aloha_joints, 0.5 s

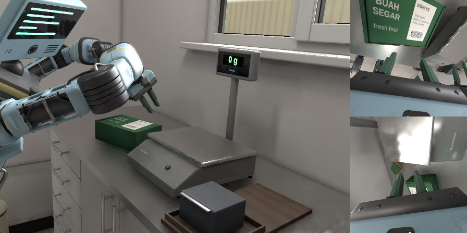R joints 144 34 -91 105 -97 79 -36, 571 -106 204, 56 13 -82, -77 -28 -57, 26. L joints 147 43 -95 108 -62 73 -84, 477 108 188, 12 -40 -91, 48 -78 41, 61. Torso joints 380. Base. Camera 180 -1171 464, 40 88 -25, 92 -40 5
[2.569, 0.745, -1.650, 1.877, -1.085, 1.277, -1.470, 0.55, 2.519, 0.592, -1.597, 1.827, -1.686, 1.373, -0.623, 0.24, 0.380, 0.000, 0.000, 0.000]

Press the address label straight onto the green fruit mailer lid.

[2.633, 0.833, -1.631, 1.971, -1.030, 1.319, -1.444, 0.55, 2.517, 0.593, -1.597, 1.829, -1.688, 1.372, -0.621, 0.55, 0.380, 0.000, 0.000, 0.000]
